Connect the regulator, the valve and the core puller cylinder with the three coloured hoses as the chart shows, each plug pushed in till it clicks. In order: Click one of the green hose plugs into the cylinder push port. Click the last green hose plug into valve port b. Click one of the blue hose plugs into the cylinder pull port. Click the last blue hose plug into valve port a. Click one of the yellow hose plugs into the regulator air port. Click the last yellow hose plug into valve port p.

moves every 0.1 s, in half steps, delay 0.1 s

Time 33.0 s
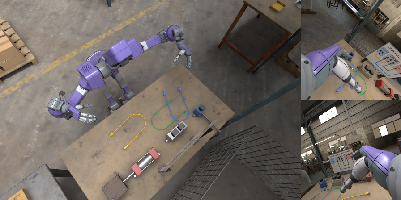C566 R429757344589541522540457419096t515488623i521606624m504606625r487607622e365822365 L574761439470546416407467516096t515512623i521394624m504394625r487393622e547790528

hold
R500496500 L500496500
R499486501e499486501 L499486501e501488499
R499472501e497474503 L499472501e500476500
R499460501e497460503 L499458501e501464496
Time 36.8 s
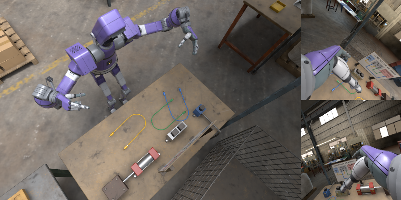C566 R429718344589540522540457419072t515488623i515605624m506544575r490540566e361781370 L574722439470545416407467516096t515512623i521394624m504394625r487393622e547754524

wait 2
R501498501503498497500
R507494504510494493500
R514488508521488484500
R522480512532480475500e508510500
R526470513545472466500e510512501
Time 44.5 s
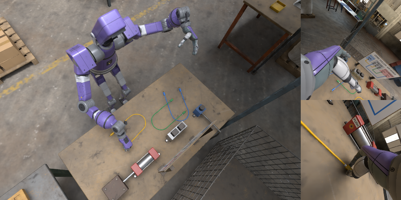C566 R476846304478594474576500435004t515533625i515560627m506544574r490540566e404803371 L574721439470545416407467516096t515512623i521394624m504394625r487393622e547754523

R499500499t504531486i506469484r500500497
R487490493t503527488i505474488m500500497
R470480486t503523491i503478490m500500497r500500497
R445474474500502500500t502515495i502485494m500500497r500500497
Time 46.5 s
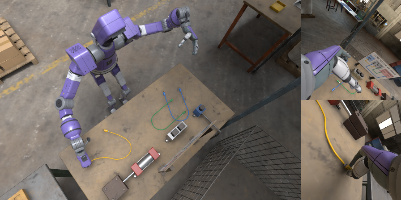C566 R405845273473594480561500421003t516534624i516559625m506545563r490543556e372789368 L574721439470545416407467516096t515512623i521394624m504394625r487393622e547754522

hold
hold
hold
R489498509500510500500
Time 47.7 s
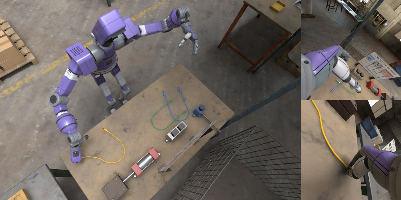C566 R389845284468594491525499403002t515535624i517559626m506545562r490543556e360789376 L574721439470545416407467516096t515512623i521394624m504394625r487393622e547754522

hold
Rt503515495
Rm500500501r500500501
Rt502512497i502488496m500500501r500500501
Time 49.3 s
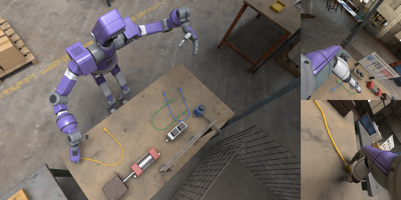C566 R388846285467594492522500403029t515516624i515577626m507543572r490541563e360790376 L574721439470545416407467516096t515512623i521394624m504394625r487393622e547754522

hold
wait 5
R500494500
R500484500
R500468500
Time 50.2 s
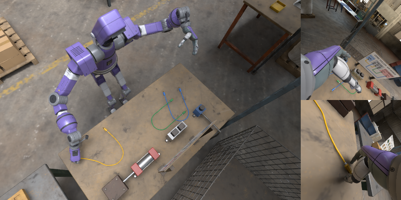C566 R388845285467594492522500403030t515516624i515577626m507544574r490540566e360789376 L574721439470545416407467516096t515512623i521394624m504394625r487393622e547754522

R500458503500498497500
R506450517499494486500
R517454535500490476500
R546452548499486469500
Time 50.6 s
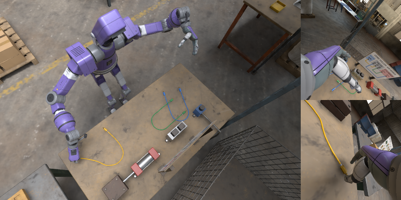C566 R389836287473596491525498403030t515516624i515577626m507544574r490540566e353784378 L574722439470545416407467516096t515512623i521394624m504394625r487393622e547754522

R571456552499486469500
R590464550499488472500
R598472547500490476500
R602476543502490477500
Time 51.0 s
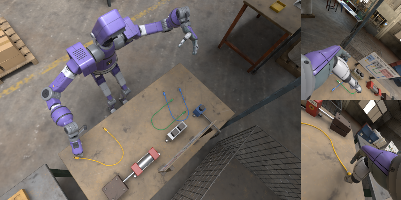C566 R405828297494599488533490406030t515516624i515577626m507544574r490540566e350785382 L574722439470545416407467516096t515512623i521394624m504394625r487393622e547754522

R602478540502490480500
R605480540502490480500
R603484538501492482500
R605484537501492482500
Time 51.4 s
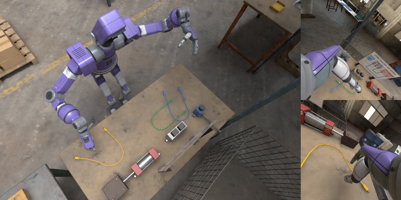C566 R426824305508599489537487408030t515516624i515577626m507544574r490540566e356791380 L574721439470545416407467516096t515512623i521394624m504394625r487393622e547754522

R606484538501492482500
R603484535501492482500
R605486537502492483500
R603486535501494484500
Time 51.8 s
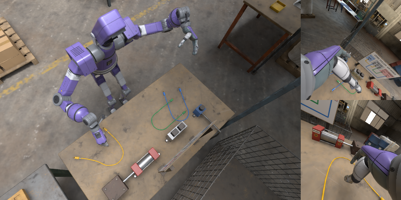C566 R449820312521597490540482410030t515516624i515577626m507544574r490540566e368798377 L574721439470545416407467516096t515512623i521394624m504394625r487393622e547754522

R606486535501494484500
R605484534501492482500
R603486533501492482500
R605486534501492482500
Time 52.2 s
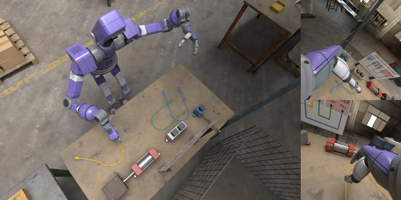C566 R471817319533594492542478412030t515516624i515577626m507544574r490540566e383805376 L574721439470545416407467516096t515512623i521394624m504394625r487393622e547754522

R605484534502492483500
R605482534504492481500e572514501
R603482533503492479500
R598482533502490477500
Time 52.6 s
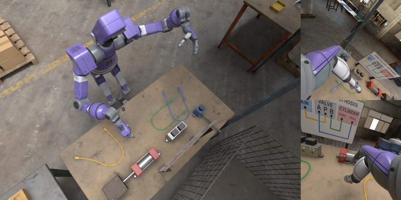C566 R493814326545589496544474414030t515516624i515577626m507544574r490540566e399809377 L574722439470545416407467516096t515512623i521394624m504394625r487393622e547754522

R593480532502490477500
R575482525502492480500
R553486519502494486500
R526494510502496491500
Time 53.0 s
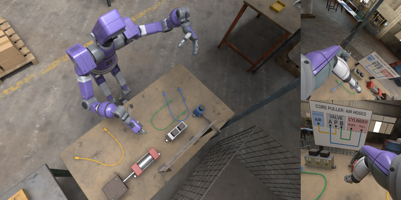C566 R511810332557582500545469416030t515516624i515577626m507544574r490540566e410810379 L574722439470545416407467516096t515512623i521394624m504394625r487393622e547754522

hold
hold
hold
hold
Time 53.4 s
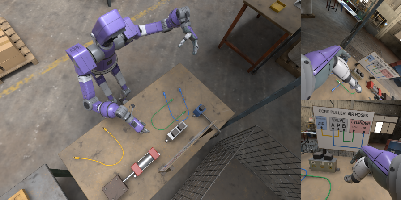C566 R513809333559580502545469417030t515516624i515577626m507544574r490540566e410810379 L574721439470545416407467516096t515512623i521394624m504394625r487393622e547754522

B502503503
B504509509
B507517516
B509523523
B512529528
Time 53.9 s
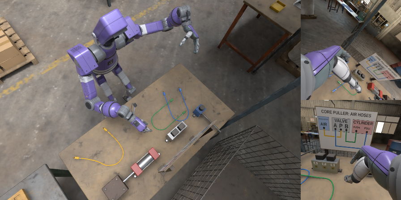C566 R519809336560580503547468418030t515516624i515577626m507544574r490540566e416810380 L577721443472546416406467514096t515512623i521394624m504394625r487393622e549754526

B514533532
B515536535
B515537536
B515537537
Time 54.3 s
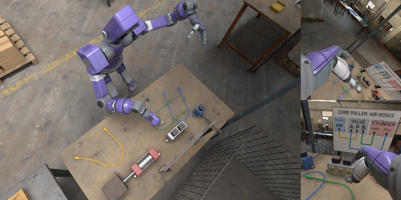C566 R548809351559580509555469423030t515516624i515577626m507544574r490540566e443810385 L595722464480545413406467504096t515512623i521394624m504394625r487393622e559754546

B514535535
B513532531
B511528526
B510523522
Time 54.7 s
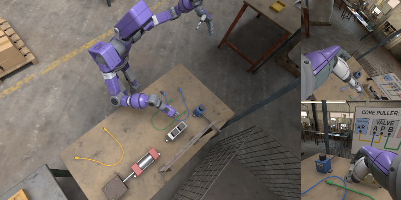C566 R573809368557581515563469429030t515516624i515577626m507544574r490540566e464810391 L609722485489545412406467495096t515512623i521394624m504394625r487393622e565754562

B507516516
B504509510
hold
R496498498
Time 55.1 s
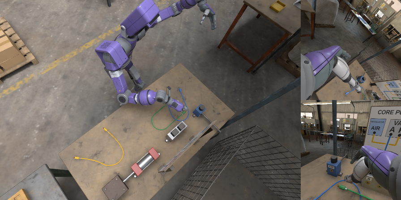C566 R584809376557581517565469431030t515516624i515577626m507544574r490540566e472810394 L615722494492545411406467491096t515512623i521394624m504394625r487393622e567754568

hold
hold
hold
hold
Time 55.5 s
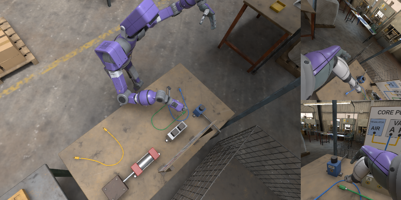C566 R583809376557580517565469431030t515516624i515577626m507544574r490540566e471810394 L614722494492545411406467491096t515512623i521394624m504394625r487393622e567754568

hold
R503520498504500507500
R508544495509502514500
R517570489514502522500
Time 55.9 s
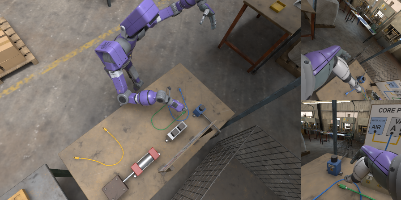C566 R584813375553582519566473430030t515516624i515577626m507544574r490540566e473810394 L614721494492545411406467491096t515512623i521394624m504394625r487393622e567754568

R521584484517504527500
R520588483517504527500
R518584487515502524500
R511568491511502517500
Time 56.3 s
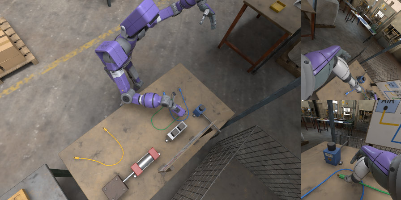C566 R587831373539588529568494427030t515516624i515577626m507544574r490540566e480807395 L614722494492545411406467491096t515512623i521394624m504394625r487393622e567754568

R506550494507502512500
R501524497
R502508499
hold
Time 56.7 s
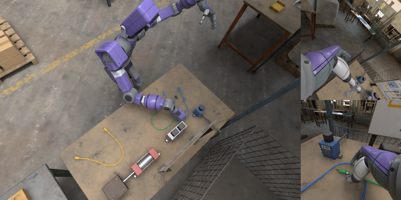C566 R588837372534588532568500426030t515516624i515577626m507544574r490540566e483807396 L614721494492545411406467491096t515512623i521394624m504394625r487393622e567754568

hold
R503508505t500503500i500496500
R508518509500502500500t500505500i500493500
R513526513t500505500
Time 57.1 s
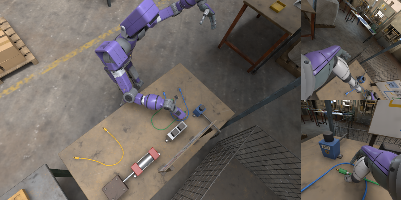C566 R588839373534589531567500426026t515518624i515574626m507544574r490540566e483807396 L614721494492545411406467491096t515512623i521394624m504394625r487393622e567754568

R514528515500502500500t500504500i500493500
R511528510t500504500i500493500
R508526509t500504500i500493499
R505520504t500504500i501493499
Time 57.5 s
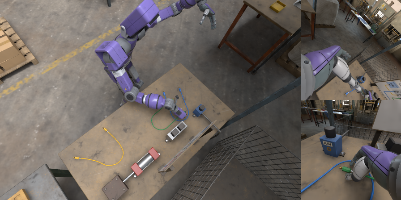C566 R591844375535589531567500425017t515523624i515566626m507544574r490540566e485808399 L614722494492545411406467491096t515512623i521394624m504394625r487393622e567754568

R501512502t500504500i501494500
Rt500504500
Rt500504500i500496500
Rt500505500i500494500
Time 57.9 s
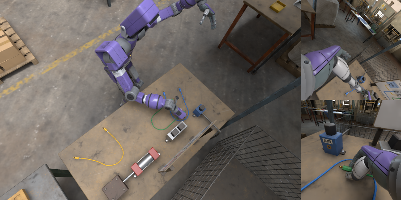C566 R591846375535589531567500425009t515528624i516560626m507544574r490540566e485808400 L614721494492545411406467491096t515512623i521394624m504394625r487393622e567754568

Rt500505500
Rt500502500i500498500
Rt501512496i502487495m500500499r500501499
Rt503525491i505475488m500500497r500500497
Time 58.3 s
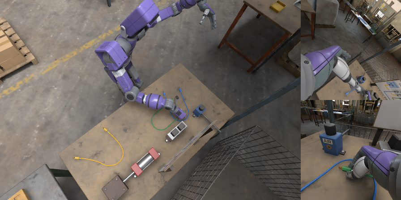C566 R591846375535589531567500425005t515530625i516557626m507544574r490540566e485808400 L614721494492545411406467491096t515512623i521394624m504394625r487393622e567754568

Rt504534484i507467481
R500494500m500500497r500500497
R500484500t504535485i507468482m500500497r500500497
R500464500t504534485m500500497
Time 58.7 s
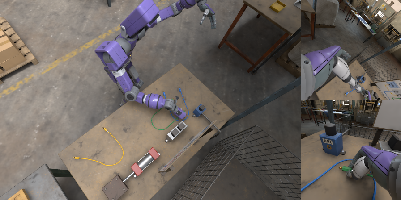C566 R591845376535589531567500425003t515531624i516556625m507544570r490540562e485808399 L614722494492545411406467491096t515512623i521394624m504394625r487393622e567754568

R500448500m500500497r500500497
R502436499
R501436497m500500497r500501497
R500450500
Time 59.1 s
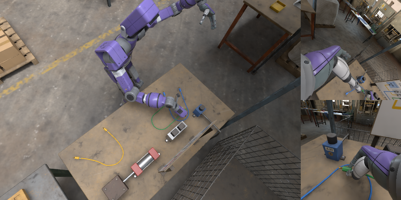C566 R591835375535589531567500425003t515531624i516555625m507544567r490540559e486807398 L614721494492545411406467491096t515512623i521394624m504394625r487393622e567754568

R500468500
R500484500m500500497r500501499
hold
hold
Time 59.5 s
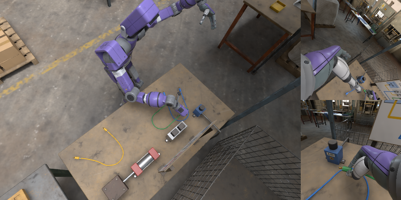C566 R591829375535589531567500425004t515531624i516555625m507544563r490542557e487805396 L614722494492545411406467491096t515512623i521394624m504394625r487393622e567754568

Rt505534485m500501499r500501499
hold
hold
hold
